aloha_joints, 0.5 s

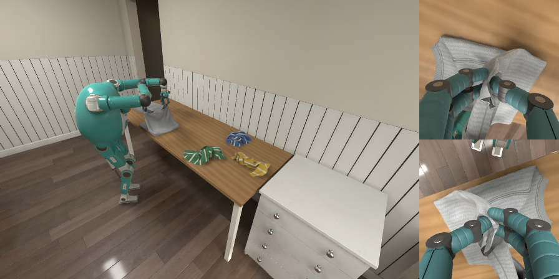R joints 97 19 -66 105 91 -97 -2, 302 85 1003, 0 -1 -100, -30 95 -1, 0, tips 0 -5 141, 12 6 144, -12 7 144. L joints 78 57 -53 94 -92 101 10, 490 214 1004, 1 -1 -100, 74 -67 1, 0, tips 0 7 143, 12 -8 144, -12 -8 144. Torso joints 485. Base. Camera 529 -1559 1666, 21 83 -52, 98 -22 5
[1.365, 0.996, -0.927, 1.643, -1.614, 1.761, 0.180, 0.00, 0.000, 0.007, 0.143, 0.012, -0.008, 0.144, -0.012, -0.008, 0.144, 1.691, 0.337, -1.152, 1.831, 1.596, -1.695, -0.043, 0.00, 0.000, -0.005, 0.141, 0.012, 0.006, 0.144, -0.012, 0.007, 0.144, 0.485, 0.000, 0.000, 0.000]

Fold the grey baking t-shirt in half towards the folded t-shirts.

[1.373, 0.979, -0.932, 1.625, -1.619, 1.761, 0.180, 0.00, 0.000, -0.016, 0.128, 0.012, 0.010, 0.135, -0.012, 0.010, 0.135, 1.685, 0.354, -1.151, 1.839, 1.596, -1.697, -0.052, 0.00, 0.000, 0.016, 0.128, 0.012, -0.011, 0.135, -0.012, -0.011, 0.135, 0.485, -0.003, 0.005, 0.000]
